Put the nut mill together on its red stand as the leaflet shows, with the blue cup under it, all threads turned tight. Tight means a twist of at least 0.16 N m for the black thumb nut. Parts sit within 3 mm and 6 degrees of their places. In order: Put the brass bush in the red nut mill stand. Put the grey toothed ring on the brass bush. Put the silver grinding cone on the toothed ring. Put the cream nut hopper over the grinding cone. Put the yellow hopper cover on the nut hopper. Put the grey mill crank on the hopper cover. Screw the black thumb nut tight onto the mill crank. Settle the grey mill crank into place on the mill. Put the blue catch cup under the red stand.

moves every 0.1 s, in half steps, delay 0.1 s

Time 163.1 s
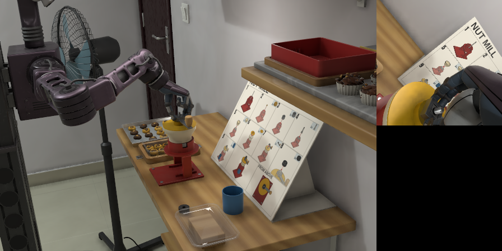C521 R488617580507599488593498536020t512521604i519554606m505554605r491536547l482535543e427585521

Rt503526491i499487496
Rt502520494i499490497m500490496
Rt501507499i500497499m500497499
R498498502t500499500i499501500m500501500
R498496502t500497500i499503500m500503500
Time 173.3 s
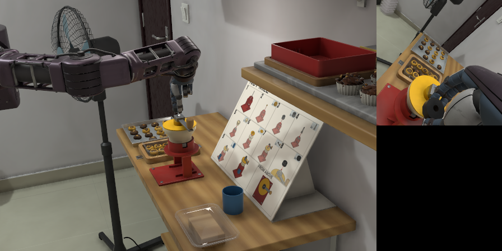C521 R488604567500600500478500598022t512521604i520556605m505555605r491536547l482535543e442563511

R495502571500482500500
R494500548500488498500
R496500521
R497498505
hold
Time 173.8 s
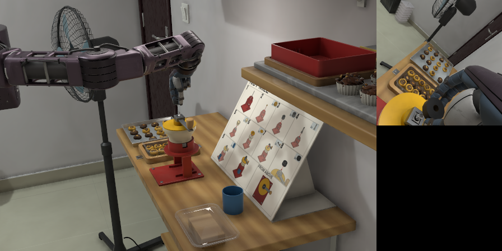C521 R488604580500600500467500595022t512521604i520556605m505555605r491536547l482535543e445563520

hold
R498512502500500502500t502515496i498491497m500494498
R499524504501500504500e504502509
R499528504e501498506
R498520502e500500502
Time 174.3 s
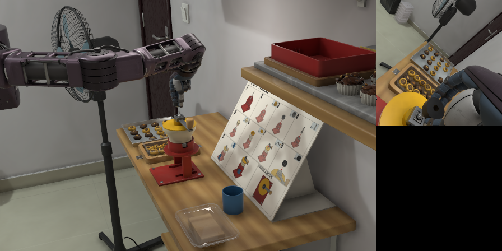C521 R488607580498600500467499595022t513521604i519556605m505555605r491536547l482535543e445563521

R496516501t501517495i499490497
R496512501m500493497e502498502
R498508500
R498506502
hold
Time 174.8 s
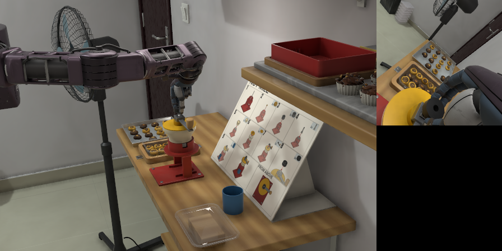C521 R488611580499600500467499595021t513521604i520556605m505554605r491536547l482535543e445564521

hold
hold
R496500501
R496502501
R498504500
R498504500
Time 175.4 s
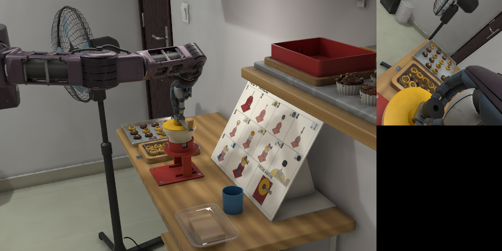C521 R488612580499600500467499595021t513521604i520556605m505554605r491536547l482535543e445564521

hold
Rm500494498
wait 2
R476500511500500498500t500508498i499495499m500497499
R458502521499500496500t500499500i500499500m500499500
R454500532t502500500i500504500m500503500
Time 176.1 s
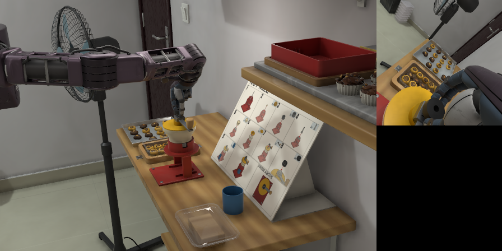C521 R487613580499600500468500595022t511519604i519554605m505554604r491536547l482535543e445564520

R466500540t504502500i501508501m500506501
R485500542t501497499i500512500m500513500r500500501l500500501
R502500538t499494499i500512500m500513500r501497503l500498504
R514498528t497493499i500509500r500498505l500499503
R519500521t495494500r500499503l501498504
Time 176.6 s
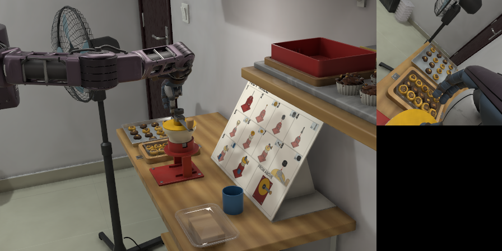C521 R481613589500600500467500595041t517512604i520565605m505565605r491535548l481535544e445564521

R525500511t491494500r500500502l500500502
R531502502t489493500r500500502
R530502489t488492500l500500501
R524504477t489489499r500500502l500500501
R512502471t495488499r500500502
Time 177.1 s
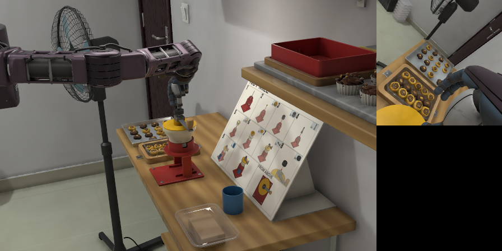C521 R487613591500600500468500595043t511514604i520570605m505569605r492534553l481534548e446565528

R500498469t500490500l501500501e498492480
R487496476t504500501r500500502
R480498484t506505501
R476498493l500500501
R472498502t504505500
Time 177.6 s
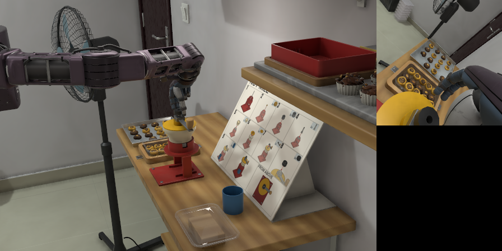C521 R486613584500600500467500595052t509504604i520570605m505569605r492533556l482533549e445564521

R472498510t505506500l500499501
R474498520t506508500
R482498529t505511500
R493498534t502512500
R507500531t499511500
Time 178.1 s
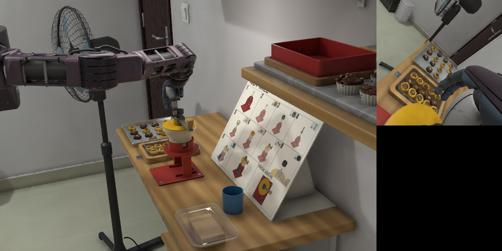C521 R481613587500600500468500595051t517505604i520570605m505569605r492533556l482533550e445564521

R518500525t496509500
R525500513t493504500
R527500502t492500500
R525502491t493496500
R519502482t495493501
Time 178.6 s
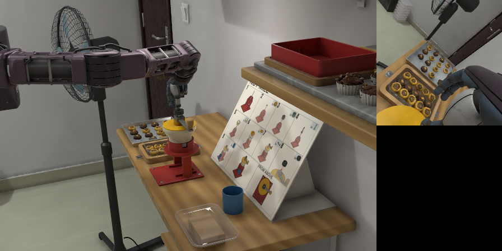C521 R486613591500600500467500595038t514518604i520570605m505569605r492533556l482533550e446564527

R509500476t497491501
R500500473t499489501
R488500474t502489500
R479500478t504490500
R471500490t507493500
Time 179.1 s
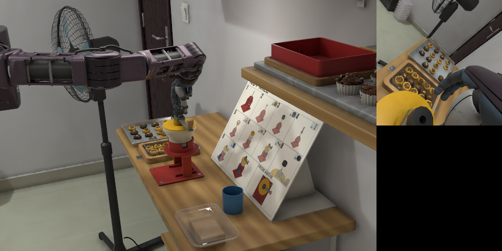C521 R488613585500600500467500594048t506509604i520570605m505569605r492533556l482533550e445565523

R467500501t508497500e495494477
R470500511t508500501e499492488
R476498520t507504501
R485498528t505506501
R495496532t502509500
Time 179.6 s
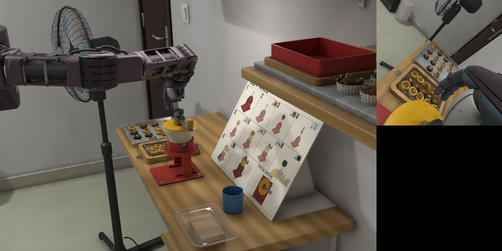C521 R482613586500600500467500595056t516501604i520570605m505569605r492533556l482533550e445564520

R506500527t498509500
R515500523t495510500
R523500513t493508500
R529502504t491503500
R528504490t489499500
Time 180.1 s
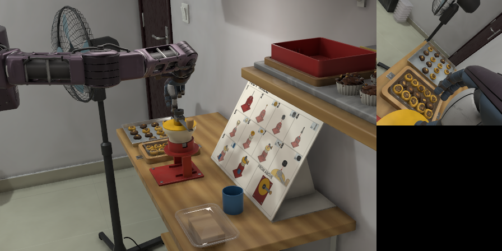C521 R484613591500600500468500595041t520515604i520570605m505569605r492533556l482533550e446564527

R522504481t489495500
R511502473t492491500
R500502471t496489500
R488500472t500489500
R481500478t503490501
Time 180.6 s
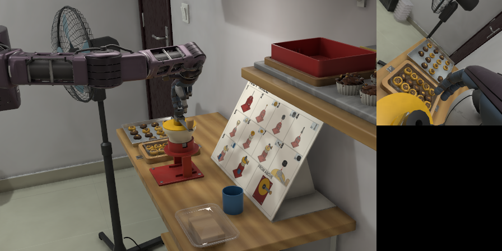C521 R488613586500600500467500595044t505513603i520570605m505569605r492533556l482533550e446565525

Rt506492501
Rt508496501
Rt508500500
R496500501t506502500
Rt504504500
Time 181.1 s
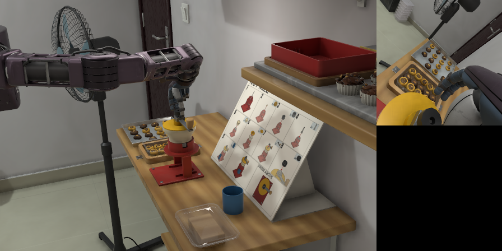C521 R486613584500600500467500595054t512503604i520570605m505569605r492533556l482533550e445565522

hold
Rt502505501
R497498503t502506501
R491498504t502507500
R480498504t501507500
R473498508t501508500e497492484
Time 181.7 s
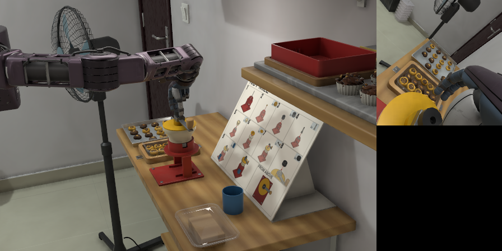C521 R486614584500600500467500595052t513504605i520570605m505569605r492533556l482533550e445565522

R473498516t502510500
R479498525
R488500531t500511500
R503498532t497510500
R514498528
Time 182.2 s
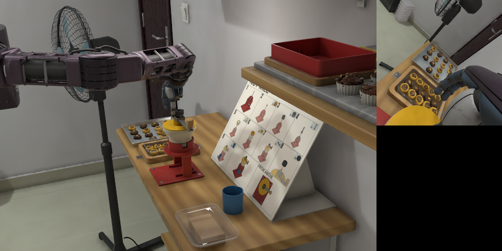C521 R481614588500600500468500595046t518510605i520570605m505569605r492533556l482533550e445564522

R522500518t494504499
R526502507t493500499
R524500497t494497500
R519498486t496494500
R512500479t497492500
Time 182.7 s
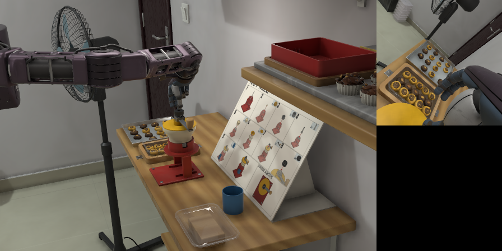C521 R487613591500600500467500595038t512518604i520570605m505569605r492533556l482533550e446565528

R503500475t500491500
R494500473t502490501
R484498475t504490501
R474498483t506493501
R468498493t507496500e490490465
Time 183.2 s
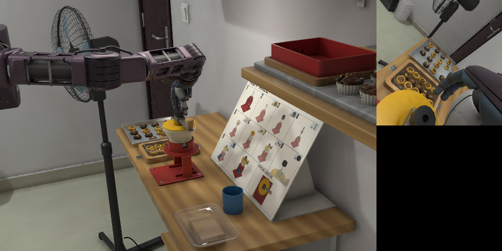C521 R488614585500600500467500594048t506508604i520570605m505569605r492533556l482533550e446565524

R466498503t508499500
R469498517t507503500
R481498525t504504501
R493498532t501505501
R503498532t499505500
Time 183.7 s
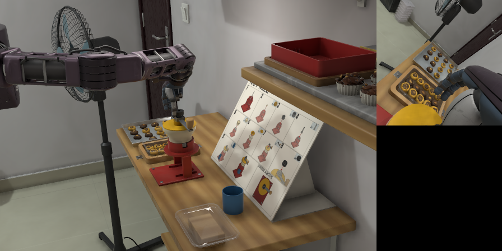C521 R481614586500600500467500595052t516504604i520570605m505569605r492533556l482533550e444564519

R512500528t497507500
R523500520t494506500
R531500510t492504500
R532502497t490500500
R527502482t491497500
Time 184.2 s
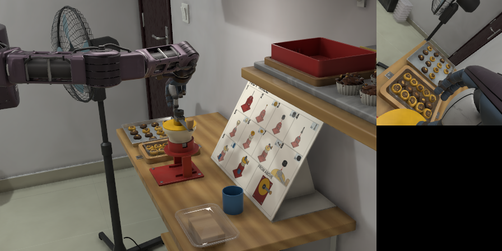C521 R485613592500600500468500595042t517515604i520570605m505569605r492533556l482533550e446565528

R519500473t493494500
R507500468t497494500
R492498471t500494500
R480498476t503497500
R480498484t505499500
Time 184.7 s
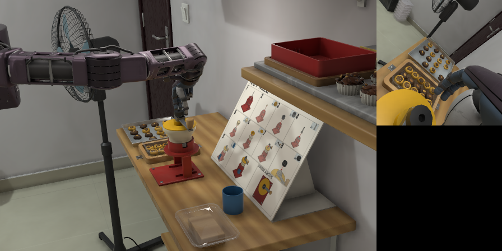C521 R489614586500600500467500595047t508509604i520570605m505569605r492533556l482533550e446565526

R486498493t506501500
Rt505502500
Rt505503500
hold
R499498496t502501500i500488500m500489500
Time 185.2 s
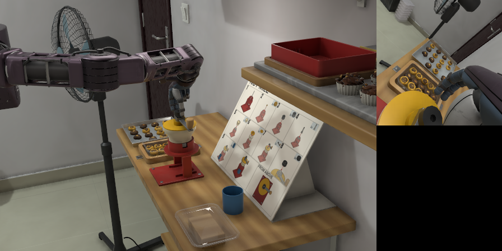C521 R487614583500600500467500595051t511506604i520570605m505569605r492533556l482533550e445565522

R503498483
R504498479i500488500m500488500
R503498485t500509500i500499500m500499500r500500499
Rt501527496i499493498m500493497r500500498l500501498
Rt500510500i500499500m500497500r500501500l501500500
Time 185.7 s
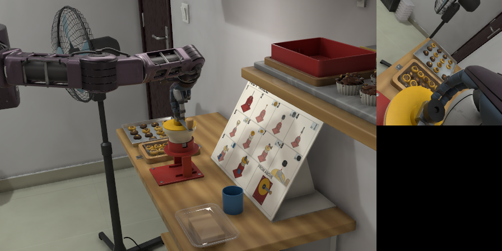C521 R488613580500600500467500595036t513508604i520558605m505558605r492533556l482533550e445565520

R497500503500524500500t500506500i500498500m500499500e495486477
R498500500500568500500t501517495i499489497m500491497r500500499l500500499
R498500498500596500500t504536484i497480493m499483492r500500497l500500498
R498498500500598498500t506542476i497476489m499478489e478458445
R498498502500592498500t506540477r500500498l501500498
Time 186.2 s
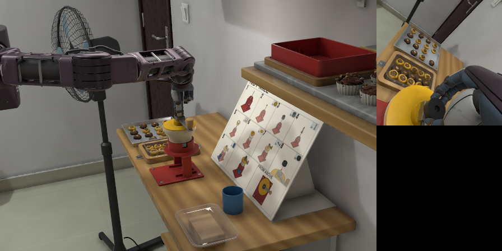C521 R488614580500600499515501599021t513522603i519556605m505556604r492534553l482533548e441559509

R500498502500586500500t506542475i499472488m500476488r500500498
R500498500502582500500t502540477m503480489r500500498l501500498
R498496500502576500500t498538480i502473489m503482491r500500498l500500498e498488498
R497496503502548500500t496534484i500479492m501484493r500500498
Rt496527489i499484495m503488495r500500498l500500498
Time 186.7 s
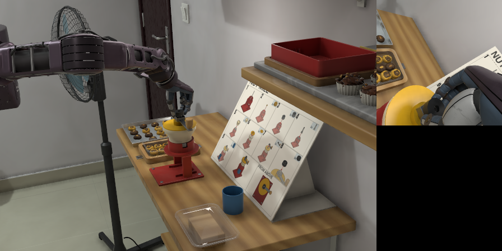C521 R488614580500600500575500566018t516522604i520554605m500553604r492534550l483533546e439553507

Rt496519494i497489497m504490496r500500498
Rt496513496i497493498m501492497r500501498l500501498
Rt497508498i498495499m500494498
R498498500500510500500t497505499i499497499m501496499
R496500499498550500500t498505499m501497499r499501500l500501500e506510511
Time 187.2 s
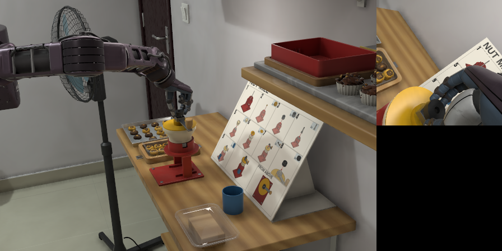C521 R488614580500600500578500563022t512520604i520554606m505555605r492534548l482534543e440553507

R496500499498588500500t499507498
R498500500500610500500t501511497i499494498m500492497e522502557
R498498500500604498500t503518495i498490497m499488495r500501500e521478571
R496498501500566498500t505527490i497486495m499484493
R496498501500526498500t506531488i497484494m499483492
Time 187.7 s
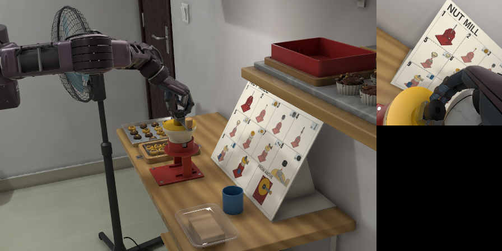C521 R488614580500600500600500493021t510521604i521554605m505556605r491535548l482535543e444551520

Rt506531487m499483492r500501499
Rt506530488
R496498501500510500500t505524492i497488496m499486494e501486512
R496498501500548502500t504520494i497490497m499488495e505464554
R496500501500588502500t503516495i497492497m500490496e505444599
